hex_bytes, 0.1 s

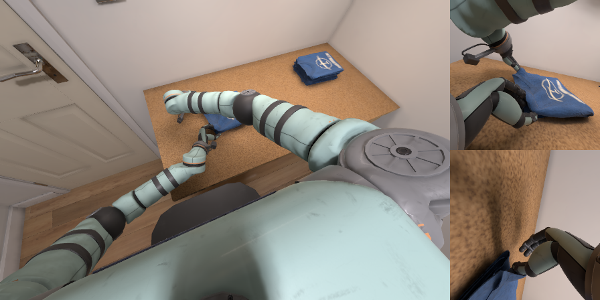R -96 562 521, 70 64 31, -47 10 88, 22, tips 13 22 105, 18 56 105, 4 57 105. L -20 564 351, 70 49 52, 58 3 -81, 24, tips 12 -21 104, 17 -58 105, 3 -58 105. Base. Camera 1396, 3 91 42, 100 -3 0

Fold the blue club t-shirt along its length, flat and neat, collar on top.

8188077D9800800800A7E8008008008008008008008008007EB7FC7D4800800800A3B800800800800800800800800800800800800
